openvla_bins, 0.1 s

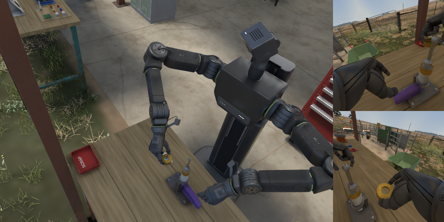R -3 199 1074, 36 78 52, -46 63 -63, 24, tips 14 14 104, 14 63 105, 6 38 53, -9 36 47, -18 35 43. L 148 319 1016, -33 29 90, 84 -34 42, 22, tips 13 -15 104, 13 -63 105, 5 -36 63, -8 -34 56, -18 -33 50. Base. Camera 1930, 9 -67 -73

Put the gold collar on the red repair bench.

120 137 142 127 136 136 26 128 128 128 128 128 128 128 128 128 128 128 128 128 128 128 123 121 132 128 128 128 70 128 128 128 128 128 128 128 128 128 128 128 128 128 128 128 128 128 128
